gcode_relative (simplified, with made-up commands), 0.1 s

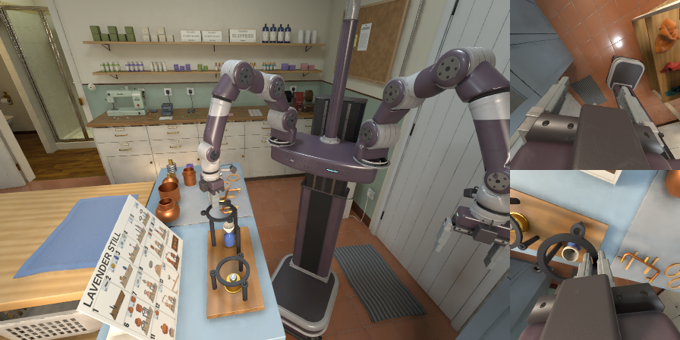R 414 -305 1033, 0 0 -100, -34 -94 0, 14. L 332 457 1116, 0 0 -100, 0 -100 0, 94. Base. Camera 966 200 1585, -76 -44 -48, -50 86 1

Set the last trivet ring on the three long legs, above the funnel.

T1 G91 G1 X-2.3 Y6.4 Z-2.5 A0.1 B-0.1 C0.2 S0.0
